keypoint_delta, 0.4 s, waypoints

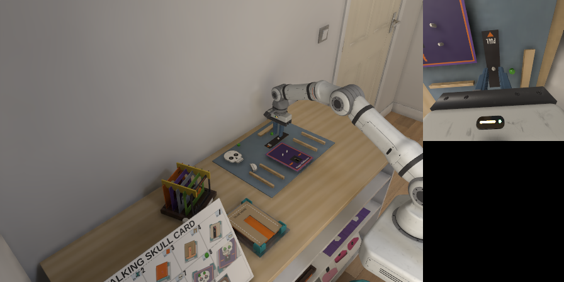R 275 1001 1395, 0 100 0, -70 0 71, 22. Base. Camera 1049, -3 59 80, 100 5 0

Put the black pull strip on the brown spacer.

R505527504501500500501500500 B500500500
